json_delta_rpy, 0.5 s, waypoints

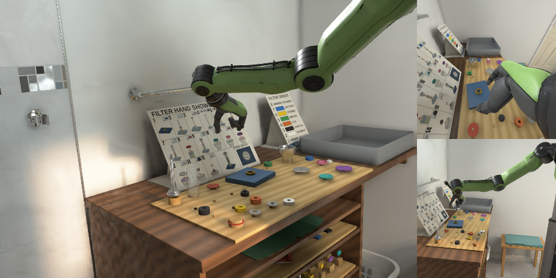R 361 -668 212, 11 -49 -87, -98 -22 0, 37, tips 15 11 124, 15 82 125, 6 44 74, -10 40 66. Base. Camera 514 476 427, -7 -98 -21, -99 9 -6

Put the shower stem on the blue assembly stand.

{"arm": {"position": {"x": -1.3, "y": -0.6, "z": 0.6}, "thumb": {"thumb_x": 0.0, "thumb_y": -0.1, "thumb_z": 0.0}, "index": {"index_x": 0.8, "index_y": -0.1, "index_z": 0.5}, "middle": {"middle_x": 0.0, "middle_y": 0.0, "middle_z": 0.1}, "ring": {"ring_x": 0.0, "ring_y": -0.6, "ring_z": -0.6}}, "base": {"forward": 17.4, "left": 1.5, "turn_left": 9.5}}
